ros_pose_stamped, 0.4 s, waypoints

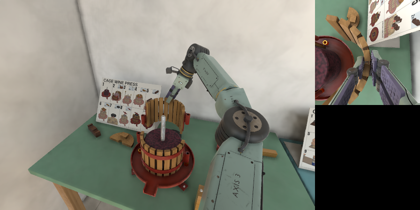R 886 165 266, 1 44 -90, 100 1 2, 14. Base. Camera 242 27 615, 82 26 -51, 30 -95 0
pose: {position: {x: 0.8859, y: 0.1650, z: 0.2662}, orientation: {x: -0.684, y: -0.694, z: -0.166, w: 0.153}}
gripper: {position: 0.0142}
base: {forward: 0.0000, left: 0.0000, turn_left: 0.000}

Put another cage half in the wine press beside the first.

pose: {position: {x: 0.8728, y: 0.1399, z: 0.2462}, orientation: {x: -0.676, y: -0.703, z: -0.156, w: 0.160}}
gripper: {position: 0.0003}
